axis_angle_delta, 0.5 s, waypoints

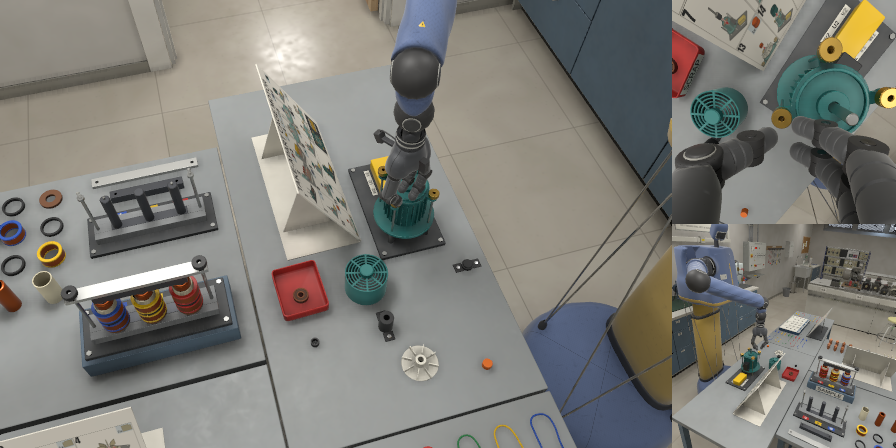R 666 -289 218, -1 0 -100, -86 -51 1, 13, tips 0 -18 177, 15 17 178, -15 17 178. Base. Camera 1033 484 1357, -15 -54 -83, -96 27 0

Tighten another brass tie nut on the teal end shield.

position: 0.9 -1.0 -0.4; rotation: 0.01 0.00 1.00 54.2; gripper: 1.3; thumb: 0.0 0.0 0.0; index: 0.0 0.1 0.0; middle: 0.0 0.0 0.1
base: 0.0 0.0 0.0
